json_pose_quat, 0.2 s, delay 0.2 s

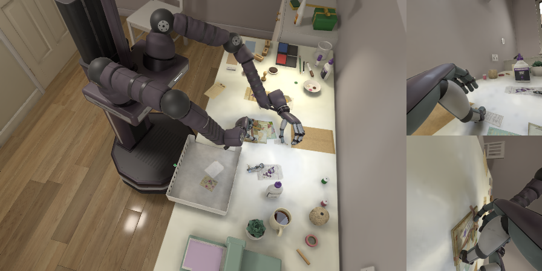R 610 138 14, 50 52 -69, -72 69 1, 50, tips 15 -4 140, 14 87 140, 7 35 80, -9 32 70, -22 32 62. L 793 167 31, 34 -72 -60, -76 16 -63, 48, tips 15 -12 139, 21 -75 141, 4 -75 141, -12 -75 136, -28 -77 121. Camera 786 -651 1131, -28 48 -83, 86 52 0
{"right": {"position": [0.610, 0.138, 0.014], "rotation": [0.360, -0.359, 0.847, 0.157], "gripper": 0.050, "thumb": [0.015, -0.004, 0.140], "index": [0.014, 0.087, 0.140], "middle": [0.007, 0.035, 0.080], "ring": [-0.009, 0.032, 0.070], "little": [-0.022, 0.032, 0.062]}, "left": {"position": [0.793, 0.167, 0.031], "rotation": [0.050, 0.473, -0.760, 0.443], "gripper": 0.048, "thumb": [0.015, -0.012, 0.139], "index": [0.021, -0.075, 0.141], "middle": [0.004, -0.075, 0.141], "ring": [-0.012, -0.075, 0.136], "little": [-0.028, -0.077, 0.121]}}

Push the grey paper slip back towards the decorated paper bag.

{"right": {"position": [0.610, 0.138, 0.011], "rotation": [0.359, -0.360, 0.847, 0.153], "gripper": 0.036, "thumb": [0.016, 0.005, 0.140], "index": [0.015, 0.076, 0.139], "middle": [0.007, 0.035, 0.073], "ring": [-0.009, 0.033, 0.063], "little": [-0.022, 0.033, 0.057]}, "left": {"position": [0.770, 0.155, 0.028], "rotation": [0.054, 0.463, -0.766, 0.442], "gripper": 0.053, "thumb": [0.013, -0.006, 0.138]}}
